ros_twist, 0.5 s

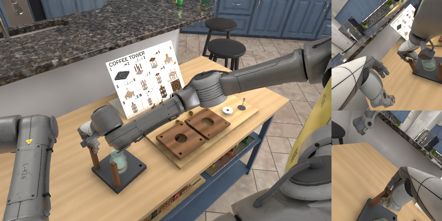R 729 128 145, 1 0 -100, 99 -12 1, 9, tips 16 33 134, 17 68 136, 7 48 68, -11 46 60. L 726 287 262, 0 0 -100, -77 64 0, 60, tips 12 -13 134, 26 -89 135, 7 -89 135, -11 -44 71. Base. Camera 186 463 836, 42 -64 -65, -83 -56 2

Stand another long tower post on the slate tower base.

right_twist: {linear: {x: -0.011, y: -0.069, z: 0.138}, angular: {x: 0.00, y: -0.01, z: -0.02}}
right_gripper: {position: 0.016}
right_thumb: {thumb_x: 0.000, thumb_y: -0.007, thumb_z: 0.000}
right_index: {index_x: 0.000, index_y: 0.009, index_z: 0.000}
right_middle: {middle_x: 0.000, middle_y: -0.003, middle_z: 0.019}
right_ring: {ring_x: 0.000, ring_y: -0.004, ring_z: 0.021}
left_twist: {linear: {x: 0.000, y: 0.000, z: 0.000}, angular: {x: 0.00, y: 0.00, z: 0.00}}
left_gripper: {position: 0.060}
left_thumb: {thumb_x: 0.000, thumb_y: 0.000, thumb_z: 0.000}
left_index: {index_x: 0.000, index_y: 0.000, index_z: 0.000}
left_middle: {middle_x: 0.000, middle_y: 0.000, middle_z: 0.000}
left_ring: {ring_x: 0.000, ring_y: 0.000, ring_z: 0.000}
cmd_vel: {linear: {x: 0.000, y: 0.000}, angular: {z: 0.000}}
